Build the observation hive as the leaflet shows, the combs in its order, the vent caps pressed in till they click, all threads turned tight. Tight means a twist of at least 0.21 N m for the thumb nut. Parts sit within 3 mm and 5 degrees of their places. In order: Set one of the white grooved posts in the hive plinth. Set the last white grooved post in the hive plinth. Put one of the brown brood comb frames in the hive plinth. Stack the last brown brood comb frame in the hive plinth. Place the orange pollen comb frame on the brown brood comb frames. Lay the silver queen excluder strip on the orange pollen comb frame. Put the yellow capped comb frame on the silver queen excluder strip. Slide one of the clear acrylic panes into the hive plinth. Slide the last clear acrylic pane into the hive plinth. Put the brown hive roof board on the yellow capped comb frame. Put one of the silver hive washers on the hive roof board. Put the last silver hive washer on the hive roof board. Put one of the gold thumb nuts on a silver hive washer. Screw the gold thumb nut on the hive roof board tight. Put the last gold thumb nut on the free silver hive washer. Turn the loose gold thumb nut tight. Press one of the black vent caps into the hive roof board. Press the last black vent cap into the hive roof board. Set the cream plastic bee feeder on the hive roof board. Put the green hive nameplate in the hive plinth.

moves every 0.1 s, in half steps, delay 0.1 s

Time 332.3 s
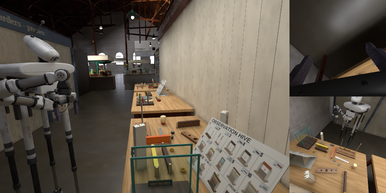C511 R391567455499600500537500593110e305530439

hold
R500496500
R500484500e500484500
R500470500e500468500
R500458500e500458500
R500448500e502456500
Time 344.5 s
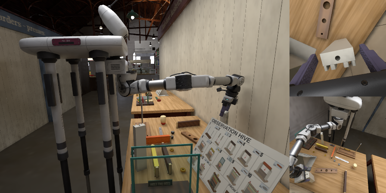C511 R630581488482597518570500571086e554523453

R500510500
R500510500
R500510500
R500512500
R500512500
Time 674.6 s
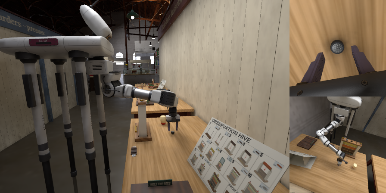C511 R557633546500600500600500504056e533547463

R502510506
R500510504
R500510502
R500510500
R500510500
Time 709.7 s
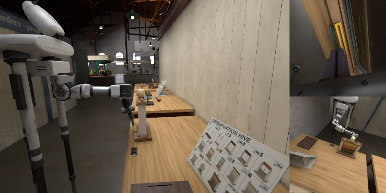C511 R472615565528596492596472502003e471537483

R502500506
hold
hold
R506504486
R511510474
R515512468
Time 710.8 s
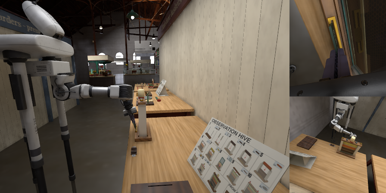C511 R476619559529596493596472504003e471538477

hold
hold
R502504500
R502508500
R502508500
R502504500
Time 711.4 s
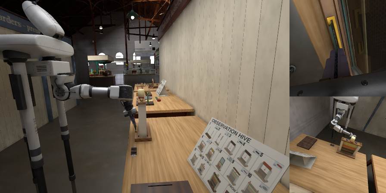C511 R476620559529596493596472504003e471538477

R500502502
R500502502
R500502502
R500502504
hold
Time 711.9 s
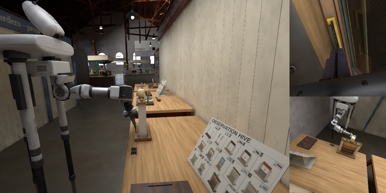C511 R476621560529596493596472504003e471539478

R500500504
hold
R500498504
R500498504
R500500504
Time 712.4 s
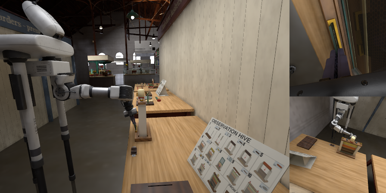C511 R476621560529596493596472504003e471539479

R500500504
R500500500500500500500
hold
R500500500502500500500
hold
hold
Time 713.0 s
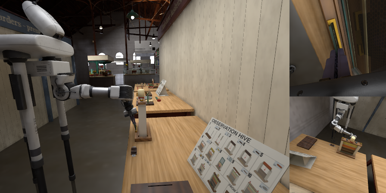C511 R476621560529596492596472503003e471539479

hold
hold
R500502500504498500500
R500504500508498500500
R500504500508498500500
R500504500508498500500
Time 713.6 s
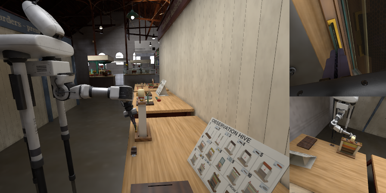C511 R476621560529596496596471503003e471540476

R500506498508498500500
R500506498508498500500
R500504500504498502500
hold
hold
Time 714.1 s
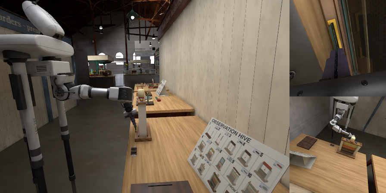C511 R477622560528596501596472504003e471540473

hold
R502502500502500498508
R506504500502500496500
R508504500500500496500
R510504500500500496500
R510506500500500494500
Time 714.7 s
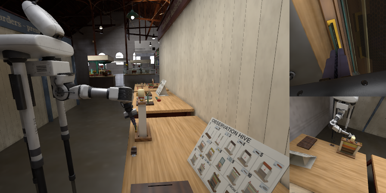C511 R477622560530595501595470504004e471540473

R510506500500500494508
R510506500500500494500
R510506500500500494508
R510504500500500494508
R510502500500500494508
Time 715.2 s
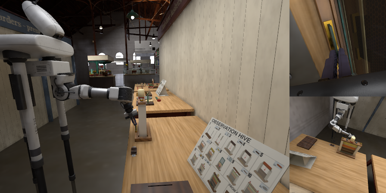C511 R479623560533594501594467504006e471541474

R508500500500500496508
R506500500500500496508
hold
R502500500500500498508
hold
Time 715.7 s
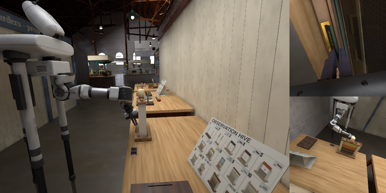C511 R480623560536593501593464504007e471540474

hold
R502500500500500500511
hold
hold
hold
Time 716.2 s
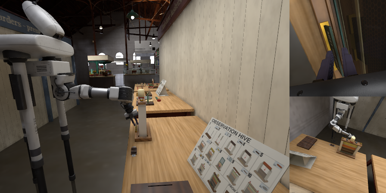C511 R480623560536593501593464504018e471540474

hold
hold
R492480500
R484458499
R480442497
R474436495500500500510
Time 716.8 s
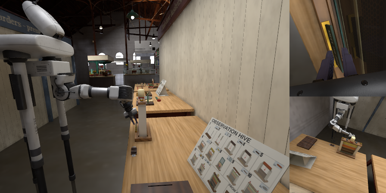C511 R478617560536593502593464504018e471536473

R467430481
R459424463500500500527
R454424444
R452428434500500502532
R458438437
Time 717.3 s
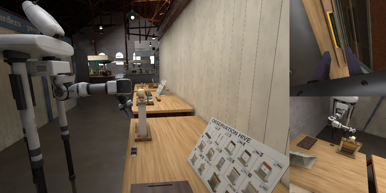C511 R468598550537593502593463504045e470524462

R466450447498500500508
R473464461
R483476473
R490490486
hold
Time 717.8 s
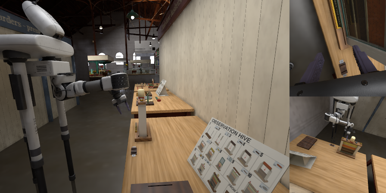C511 R460588539537593502593463504060e468519454

hold
hold
hold
hold
hold
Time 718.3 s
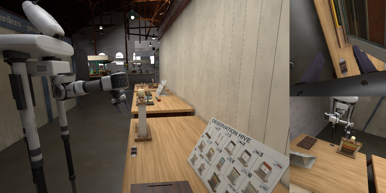C511 R460587539537593501593463504060e467519454

hold
hold
hold
hold
hold
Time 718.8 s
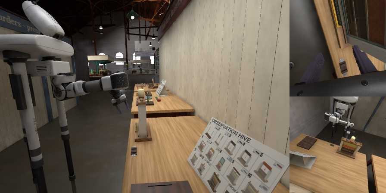C511 R460587539536593501593464504060e467519454

done
